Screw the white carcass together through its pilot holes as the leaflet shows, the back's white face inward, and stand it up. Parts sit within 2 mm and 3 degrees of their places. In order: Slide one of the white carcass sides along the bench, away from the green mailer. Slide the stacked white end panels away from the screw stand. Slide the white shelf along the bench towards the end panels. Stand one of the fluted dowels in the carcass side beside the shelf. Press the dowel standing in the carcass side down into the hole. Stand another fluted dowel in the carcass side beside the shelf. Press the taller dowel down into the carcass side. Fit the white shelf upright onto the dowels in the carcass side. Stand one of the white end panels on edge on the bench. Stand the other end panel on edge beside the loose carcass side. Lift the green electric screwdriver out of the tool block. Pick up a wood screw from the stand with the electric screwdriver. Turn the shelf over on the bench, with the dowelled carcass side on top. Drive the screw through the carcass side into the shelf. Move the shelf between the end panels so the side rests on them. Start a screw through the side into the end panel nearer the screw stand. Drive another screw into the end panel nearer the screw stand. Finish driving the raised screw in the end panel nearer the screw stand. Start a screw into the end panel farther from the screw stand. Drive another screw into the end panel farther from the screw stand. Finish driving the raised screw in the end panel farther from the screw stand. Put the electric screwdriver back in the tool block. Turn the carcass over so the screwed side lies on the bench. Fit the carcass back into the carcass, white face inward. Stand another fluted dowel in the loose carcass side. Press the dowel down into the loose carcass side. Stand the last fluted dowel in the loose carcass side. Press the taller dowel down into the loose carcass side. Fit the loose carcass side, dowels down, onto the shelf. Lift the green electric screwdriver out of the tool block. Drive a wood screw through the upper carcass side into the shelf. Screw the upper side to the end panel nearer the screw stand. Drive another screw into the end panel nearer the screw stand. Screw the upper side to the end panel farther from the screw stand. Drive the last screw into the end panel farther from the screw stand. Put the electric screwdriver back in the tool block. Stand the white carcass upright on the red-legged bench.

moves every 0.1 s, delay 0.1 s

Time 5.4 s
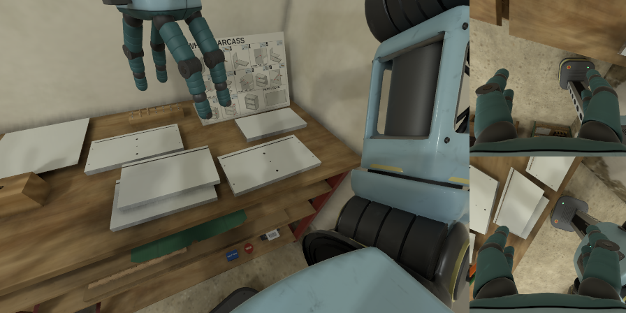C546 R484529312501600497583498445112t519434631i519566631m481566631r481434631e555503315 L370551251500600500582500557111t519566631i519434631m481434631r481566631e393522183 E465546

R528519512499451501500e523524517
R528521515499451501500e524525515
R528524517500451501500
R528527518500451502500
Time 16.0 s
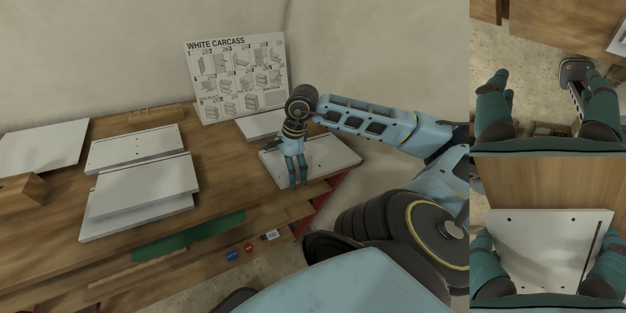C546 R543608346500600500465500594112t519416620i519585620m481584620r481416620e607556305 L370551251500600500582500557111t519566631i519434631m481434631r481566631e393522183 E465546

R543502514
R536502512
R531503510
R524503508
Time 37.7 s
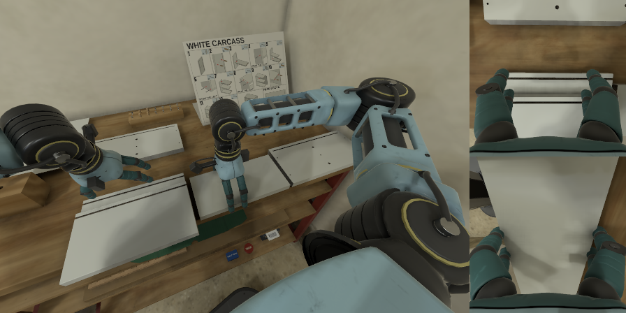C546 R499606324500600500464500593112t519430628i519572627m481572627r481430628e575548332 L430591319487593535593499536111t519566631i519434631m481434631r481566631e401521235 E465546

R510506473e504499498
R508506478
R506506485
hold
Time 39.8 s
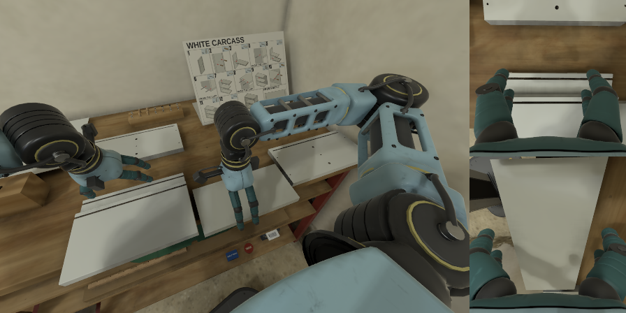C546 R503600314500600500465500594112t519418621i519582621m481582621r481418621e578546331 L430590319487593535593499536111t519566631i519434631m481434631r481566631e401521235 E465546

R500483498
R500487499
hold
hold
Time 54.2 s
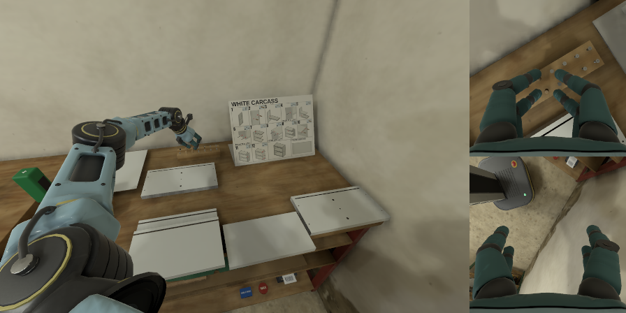C538 R591592255500600500578500563112t519434631i519566631m481566631r481434631e619547184 L452620432518587547593500465018t519518631i519483631m481483631r481517631e429556332 E537538

L500511498
L500509498
hold
hold
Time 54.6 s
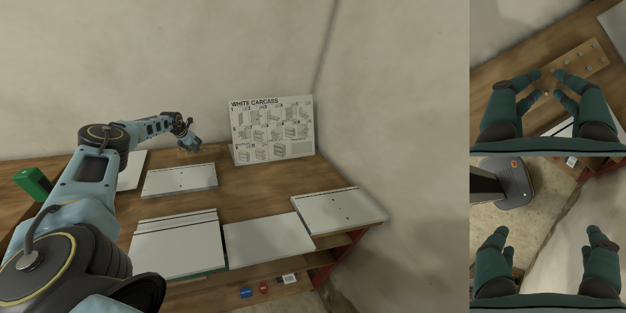C538 R591592255500600500578500563112t519434631i519566631m481566631r481434631e619547184 L452624432518587547594499465018t519518631i519483631m481483631r481517631e430557332 E537538

hold
L499501499
hold
hold
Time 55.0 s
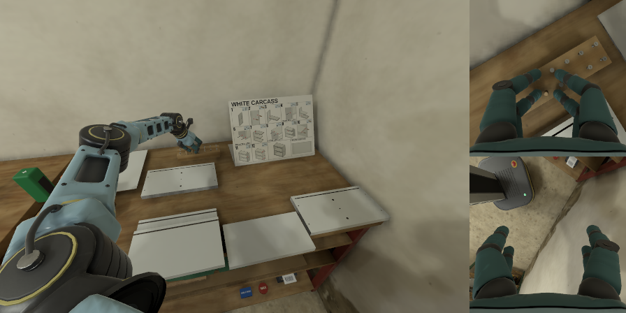C538 R591592255500600500578500563112t519434631i519566631m481566631r481434631e618547184 L452625432518587547594500465018t519518631i519483631m481483631r481517631e430558333 E537538

Lt500496500i500503500m500503500r500497500
Lt500495500i500505500m500505500r500495500
Lt500495500
Lt500495500i500505500m500505500r500495500
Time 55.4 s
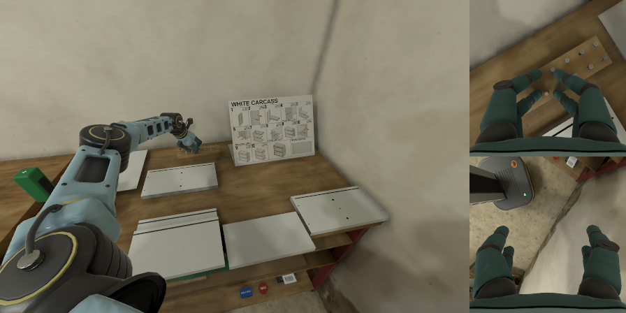C538 R591592255500600500578500563112t519434631i519566631m481566631r481434631e618547184 L452625432518587547594500465014t519515631i519485631m481484631r481516631e430558333 E537538

Lt500495500i500505500m500505500r500495500
Lt500495500i500505500m500505500r500495500
Lt500495500i500505500m500506500r500495500
Lt500495500i500505500m500506500r500495500
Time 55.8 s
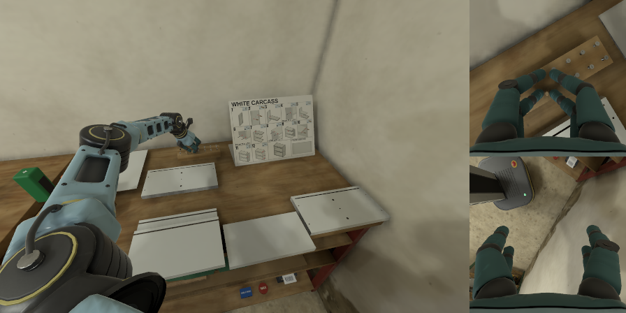C538 R592592255500600500578500563112t519434631i519566631m481566631r481434631e619547184 L452624432518587547594500465002t519509631i519490631m481486632r481510631e431558333 E537538

Li500504500m500504499r500499500
Lt500498499i500504498m500507497r500495498
Lt500498498i500505497r500495497
hold
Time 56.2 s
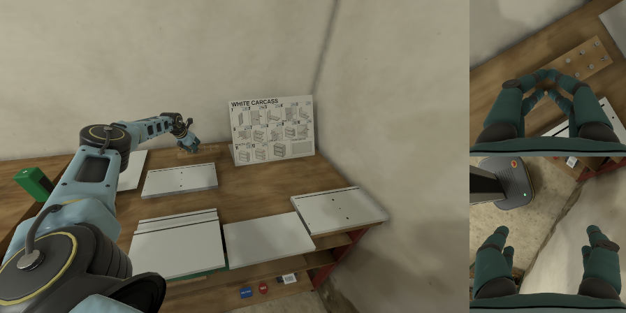C538 R592592255500600500578500563112t519434631i519566631m481566631r481434631e619547184 L452624432517587547594500465000t519506632i519493632m481487632r481508632e431558333 E537538

Li500504498
hold
hold
L501496499
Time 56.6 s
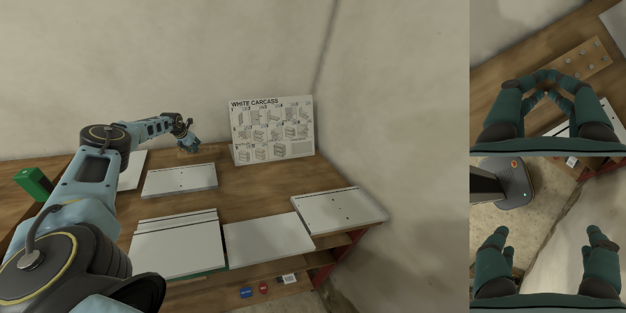C538 R592592255500600500578500563112t519434631i519566631m481566631r481434631e619547184 L452625432518587547594500465000t519506631i519493631m481488631r481508631e431558333 E537538

L501491499500501500500
L501485499
L501480498
L503476495501501500500
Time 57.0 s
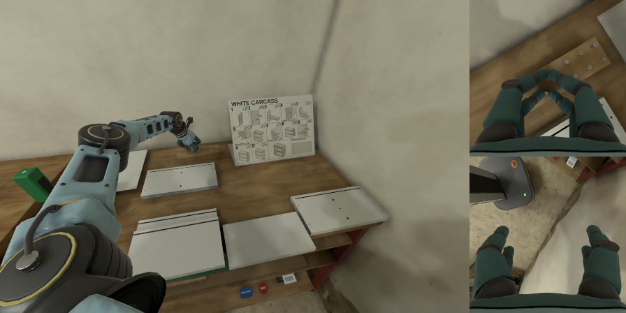C538 R591592255500600500578500563112t519434631i519566631m481566631r481434631e619547184 L452623432518587546594500465000t519506631i519493631m481488631r481508631e430557332 E537538

L507475492501501499500
L517479485502501497500
L529486476503502495500t500498499i500503498
L544494465504503492500
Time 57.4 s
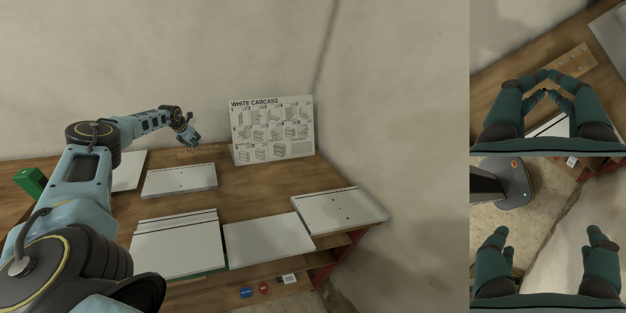C538 R591592255500600500578500563112t519434631i519566631m481566631r481434631e619547184 L454616430519586547593499464000t519506631i519493631m481488631r481508631e426554331 E537538

L555500456505504491500e474499483
L563504450505505490500e478502485
L568506447505506490500e484504489
L571506446504506490500i500503499
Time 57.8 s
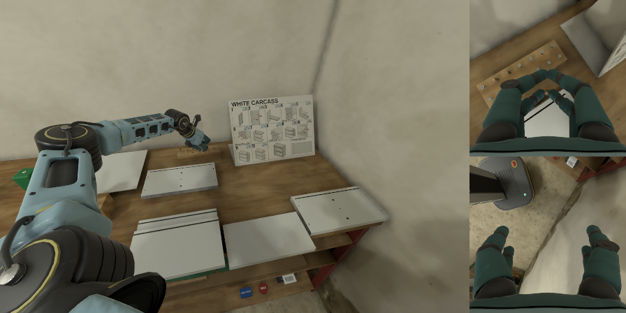C538 R591592255500600500578500563112t519434631i519566631m481566631r481434631e619547184 L469615419527582551592494461000t519506630i519493630m481488631r481508631e418554325 E537538

L573505446504506491500
L574504447503506492500
L574502447503506493500
L575501448503506494500
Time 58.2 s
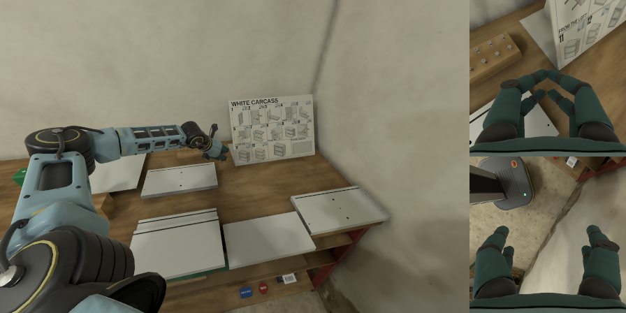C538 R591592255500600500578500563112t519434631i519566631m481566631r481434631e619547184 L491616403537576553589488455000t519506630i519493630m481488631r481508631e416554324 E537538

L574500449503506496500
L575499450503506497500e536493521
L575497451502506498500
L575497452502506499500i500504498
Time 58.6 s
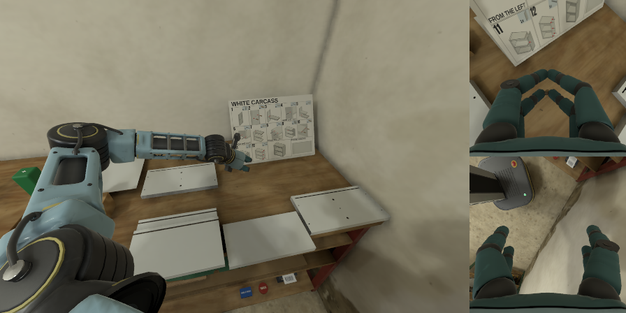C538 R591592255500600500578500563112t519434631i519566631m481566631r481434631e619547184 L515617388544573553585485449000t519506630i519493630m481488631r481508631e423554329 E537538

L576497453501506500500
L577498454501506501500e566495519
L577498455500506503500i500504499e572493514
L577499456499506504500
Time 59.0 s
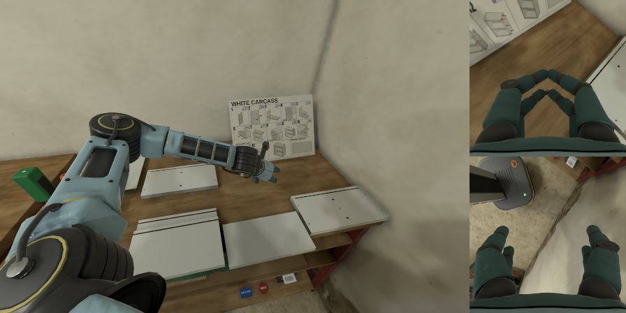C538 R591592255500600500578500563112t519434631i519566631m481566631r481434631e618547184 L538616373547572551582486444000t519506630i519493630m481488631r481508631e440552336 E537538

L577500456498506506500
L577500458498506507500
L577502459497506508500i500503498
L574504461497506508500
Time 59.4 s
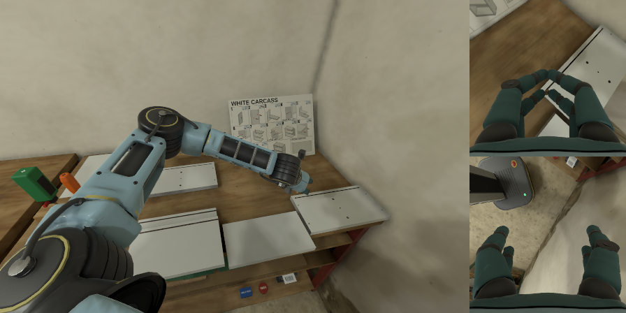C538 R591591255500600500578500563112t519434631i519566631m481566631r481434631e618547184 L562616360546575547579490439000t519506630i519493631m481488631r481508631e464550337 E537538

L571505464497506509500
L564506469497506509500i500503499
L556507473496505508500
L546507478496504507500
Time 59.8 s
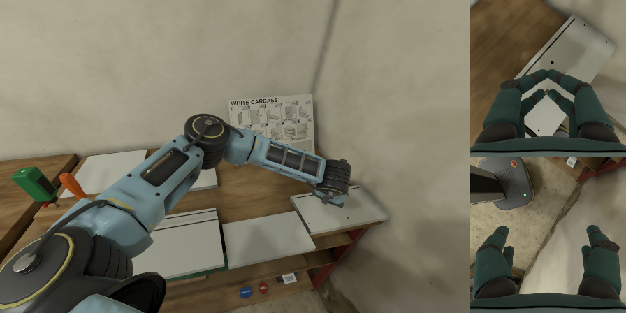C538 R591591255500600500578500563112t519434631i519566631m481566631r481434631e618547184 L585618349540581542576496435000t519506630i519493630m481488631r481508631e489552330 E537538

L536506483497503506500i500504499
R498499500 L527504488498502504500
L518503492499502503500
L510502496
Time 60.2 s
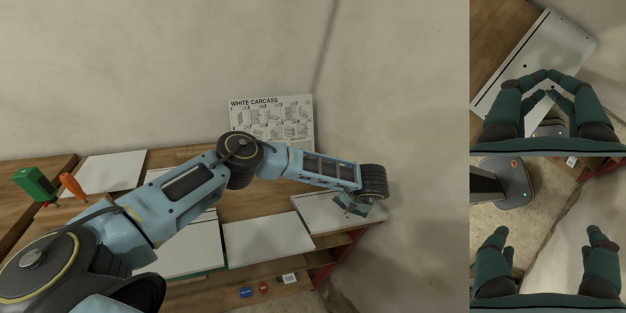C538 R591591255500600500578500563112t519434631i519566631m481566631r481434631e618547184 L598620342535586537574500432000t519506630i519493631m481488631r481508631e503557320 E537538

hold
hold
L499499500
hold
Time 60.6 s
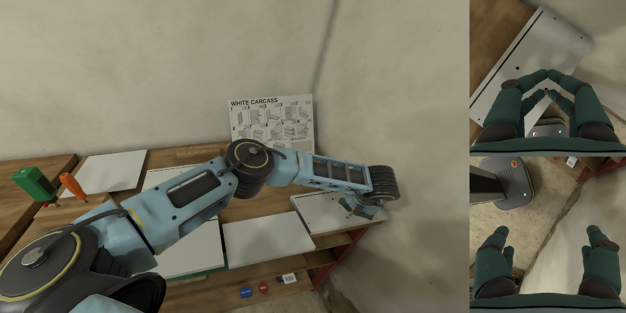C538 R591591255500600500578500563112t519434631i519566631m481566631r481434631e618547184 L601621341534586537573500431000t519506630i519493631m481488631r481508631e507558317 E537538

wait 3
L497499500
L496500500
Li500503498
hold
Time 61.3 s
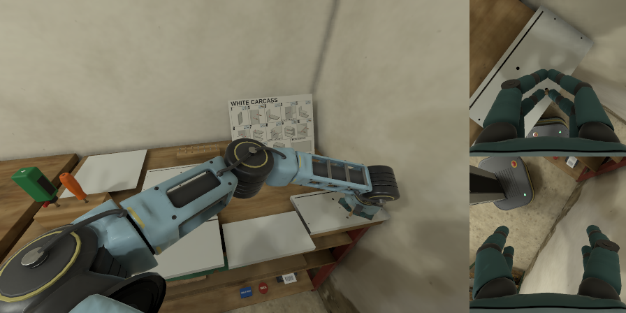C538 R591591255500600500578500563112t519434631i519566631m481566631r481434631e618547184 L601621341534586537573500431000t519506630i519493631m481488631r481508631e507558317 E537538

hold
L499500500501500503500
L500502500503500506500
L501504499505499509500
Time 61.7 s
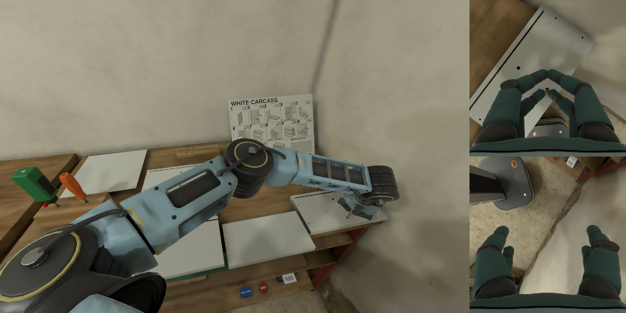C538 R591591255500600500578500563112t519434631i519566631m481566631r481434631e618547184 L601621341533587537573502431000t519506630i519493630m481488631r481508631e507558317 E537538

L502506499506499511500
L502506498505499510500
L500506498504500507500
L499506499
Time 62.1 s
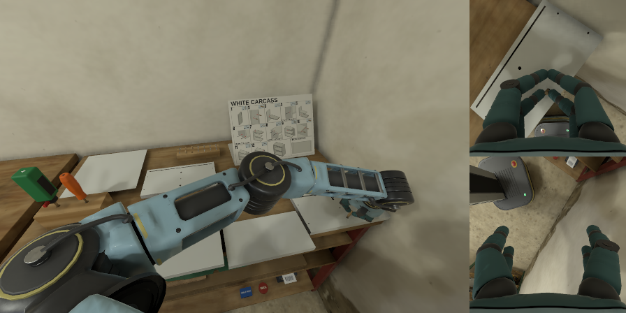C538 R591591255500600500578500563112t519434631i519566631m481566631r481434631e618547184 L602623341523588542572513432000t519506630i519493630m481488631r481508631e513560309 E537538

L498505500
L498504500
L498503500
L498502500i500504499
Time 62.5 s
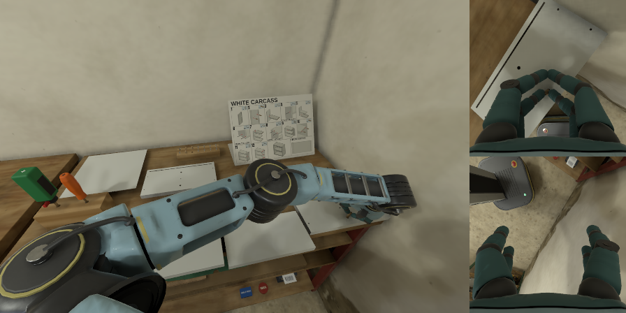C538 R591591255500600500578500563112t519434631i519566631m481566631r481434631e618547184 L602625341522587543572516432000t519506630i519493630m481488631r481508631e515562306 E537538

L498502499
L498501499
hold
hold
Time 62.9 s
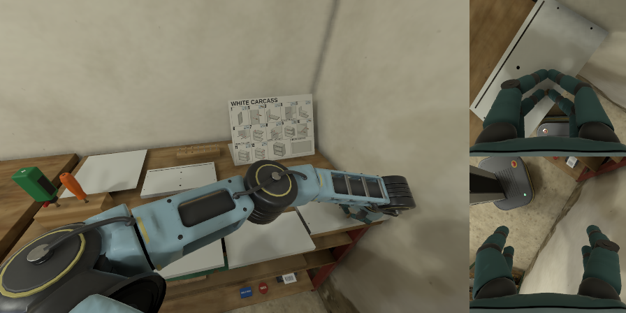C538 R591591255500600500578500563112t519434631i519566631m481566631r481434631e618547184 L602625341522587543572516432000t519506630i519493631m481488631r481508631e515562306 E537538

hold
Lt500499500i500502499m500505499r500497499
Lt500504500i500497500m500501499r500502500
Lt500509500i500491500m500497499r500507500
Lt500510500i500490500m500495499r500509500
hold
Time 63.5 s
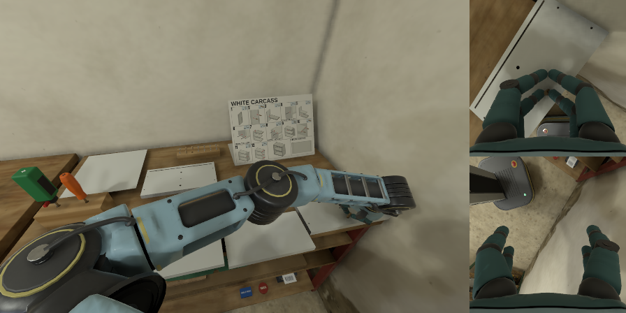C538 R591591255500600500578500563112t519434631i519566631m481566631r481434631e618547184 L602626341522587543572516432003t519510631i519491631m481487631r481510631e515562306 E537538

L498498500m500497500
L497495500
L496491501
L495489502499500498500
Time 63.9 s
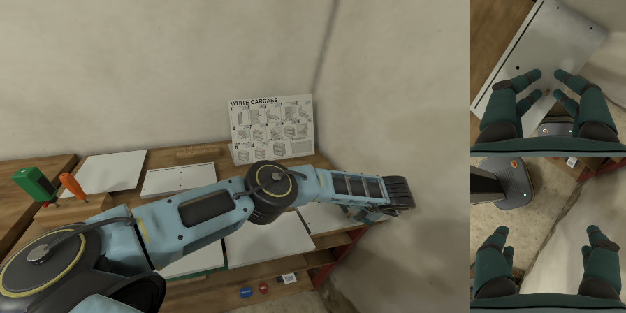C538 R591591255500600500578500563112t519434631i519566631m481566631r481434631e618547184 L602625341522587543572516432017t519517631i519483631m481483631r481517631e515562306 E537538

L493489504497500495500
L491490507496500492500
L489492508495499491500
L489495508495500491500
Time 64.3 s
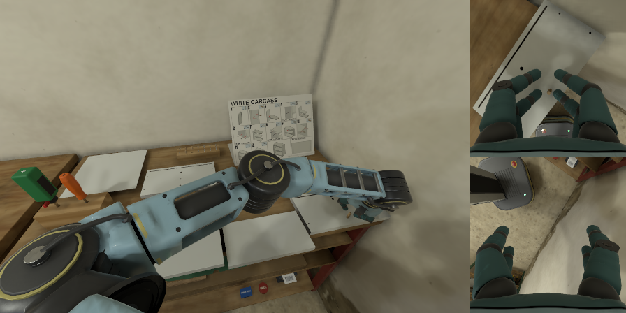C538 R591591255500600500578500563112t519434631i519566631m481566631r481434631e618547184 L601622343525587542572512432018t519517631i519483631m481483631r481517631e511559311 E537538

L490498506495500492500
L493502504
L495505502498500497500
L497508501
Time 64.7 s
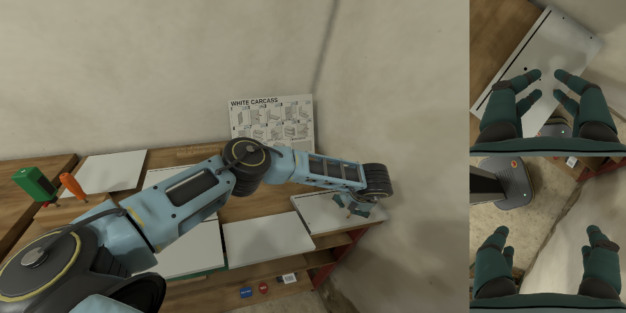C538 R591591255500600500578500563112t519434631i519566631m481566631r481434631e618547184 L598622345533587537573502432018t519517631i519483631m481483631r481517631e505558318 E537538

L498510500
L498512500
L498514500r500499501
L498515500
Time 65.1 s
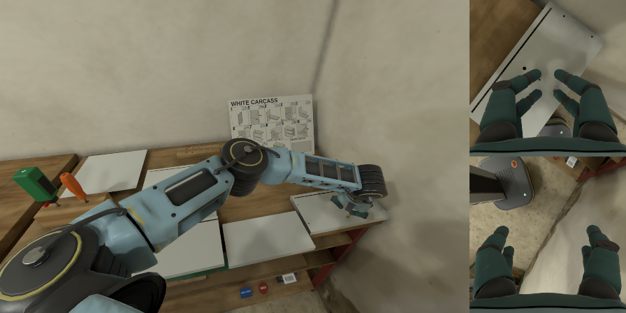C538 R591591255500600500578500563112t519434631i519566631m481566631r481434631e618547185 L598623345534587537573500432018t519517631i519483631m481483631r481517630e505559319 E537538

L498516500
L497515501r500500502
L497514501
hold
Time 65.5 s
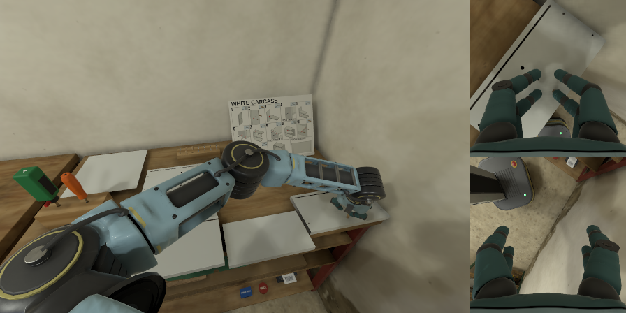C538 R591591256500600501578500563112t519434631i519566631m481566631r481434631e618547185 L599625345535586536573499432018t519517631i519483631m481483631r481516630e505560319 E537538

Lr500502503
hold
hold
L497507501r500504503
L496500502r500504504
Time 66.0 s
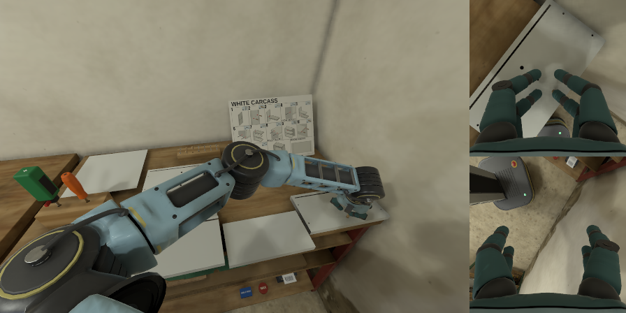C538 R591591256500600500578500563112t519434631i519566631m481566631r481434631e618547186 L599625345535587536573498432018t519517631i519483631m481483631r481515630e505561320 E537538

L493492504500500503500r500504504
L488484508498500504500
L475480518494498507500r500502502
L461478527489497510500
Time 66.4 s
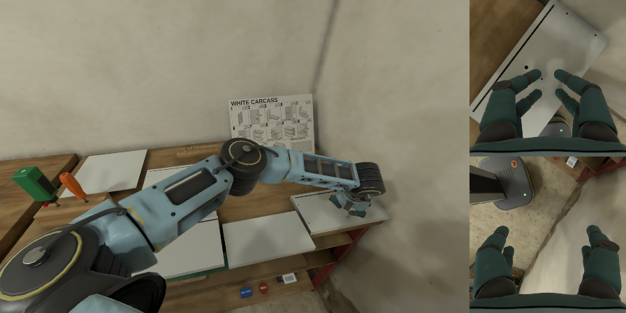C538 R591591255500600500578500563112t519434631i519566631m481566631r481434631e618547184 L596623346532588534574500432018t519517631i519483631m481483631r481521634e504559319 E537538

L447483536485496513500r500498498
L437488543483495515500
L431491547483495515500r500498497
L428492548484495515500
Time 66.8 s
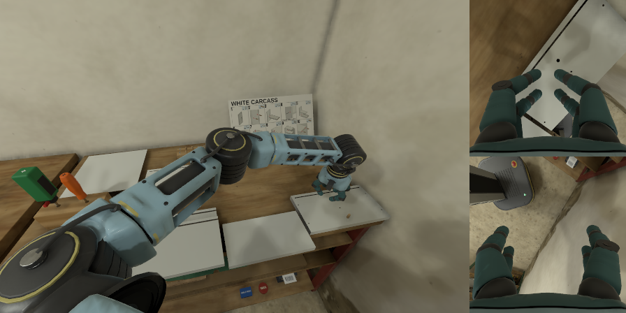C538 R591591255500600500578500563112t519434631i519566631m481566631r481434631e618547184 L581618357519596522577500436018t519517631i519483631m481483631r481519632e498556325 E537538

L426493548486495513500r500499499
L424493547488495512500
L423493546491495511500
L422494544493495510500
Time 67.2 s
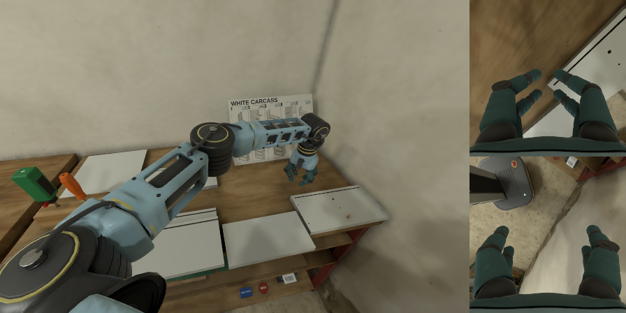C538 R591591255500600500578500563112t519434631i519566631m481566631r481434631e618547184 L559616372505600508580501440018t519517631i519483631m481483631r481518631e490556330 E537538

L422494544496495508500e469494513
L421495543498495506500
L421495542500495504500
L421496540502495503500
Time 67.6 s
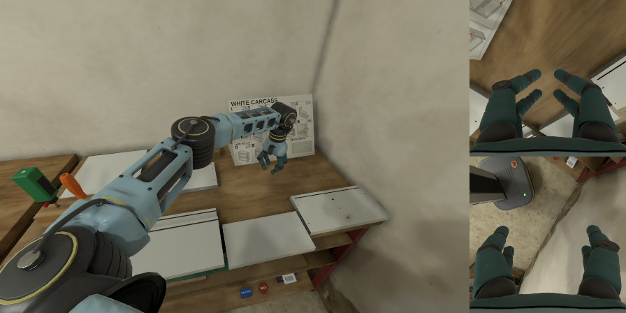C538 R591592255500600500578500563112t519434631i519566631m481566631r481434631e618547184 L535615386496600504583505444018t519517631i519483631m481483631r481518631e479554334 E537538

L420496539504495501500
L420496538506495500500
L420497538508495498500
L420498537509495497500
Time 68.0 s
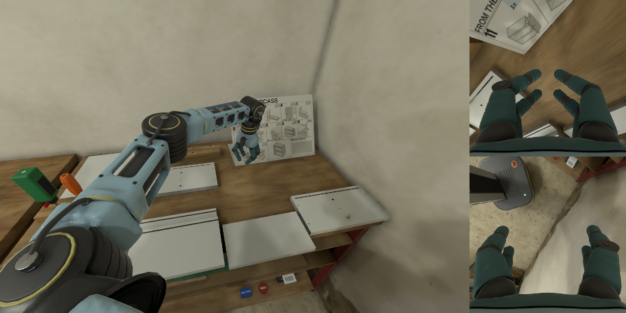C538 R591592255500600500578500563112t519434631i519566631m481566631r481434631e618547184 L511614398495600508585508449018t519517631i519483631m481483631r481518631e463553338 E537538

L420499536511496495500
L420500535513496493500
L420501534515496491500
L421502533517495490500
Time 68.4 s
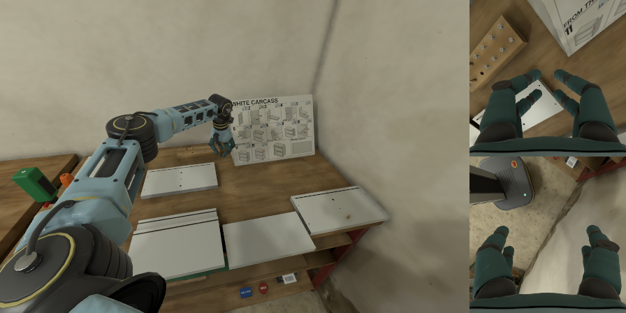C538 R591592255500600500578500563112t519434631i519566631m481566631r481434631e618547184 L486614411501598519588509453018t519517631i519483631m481483631r481518631e445554337 E537538

L423502531518495489500
L427503529518495488500
L434503526518496488500
L442504522517496489500
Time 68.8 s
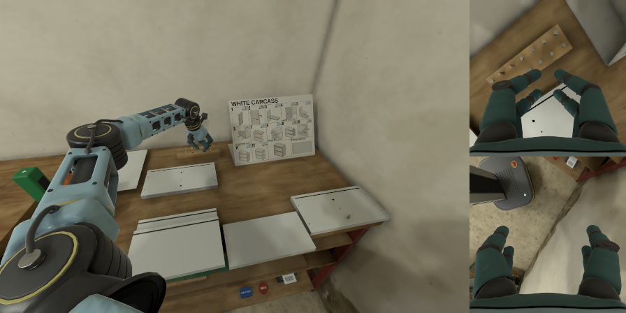C538 R591592255500600500578500563112t519434631i519566631m481566631r481434631e619547184 L463615421511592537591505460018t519517631i519483631m481483631r481518631e429556332 E537538

L452503518515497491500
L461503514512497492500
L471502510509498494500
L479501507507498495500
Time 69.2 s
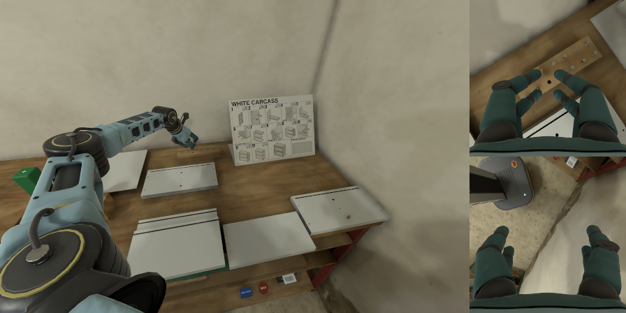C538 R592592255500600500578500563112t519434631i519566631m481566631r481434631e619547184 L448616428519584550593502463018t519517631i519483631m481483631r481518631e420558327 E537538

L487500504
hold
hold
hold
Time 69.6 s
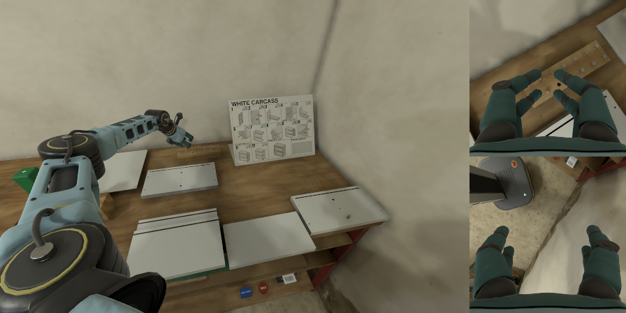C538 R592592255500600500578500563112t519434631i519566631m481566631r481434631e619547184 L444616430521581555593500464018t519517631i519483631m481483631r481518631e418559325 E537538

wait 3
L502499498
L503499498
hold
hold
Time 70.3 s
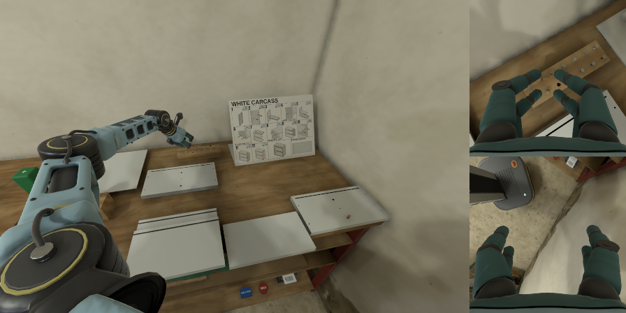C538 R591592255500600500578500563112t519434631i519566631m481566631r481434631e619547184 L445616430521581555593500465018t519517631i519483631m481483631r481518631e418559325 E537538

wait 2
L500502498
L500507499500501500500
L500511499
L501514500
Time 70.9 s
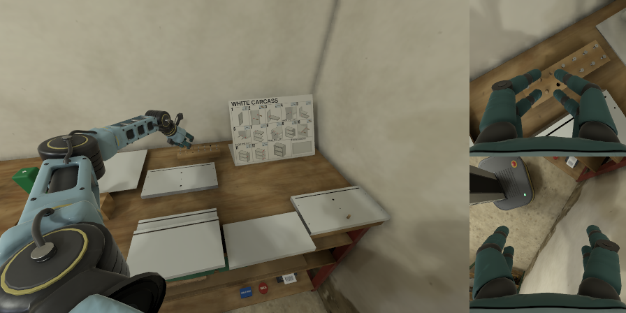C538 R591592255500600500578500563112t519434631i519566631m481566631r481434631e619547184 L445617430521581555593500464018t519517631i519483631m481483631r481518631e418559325 E537538

L501514500
L501514499
L500511499501500500500
L500509498
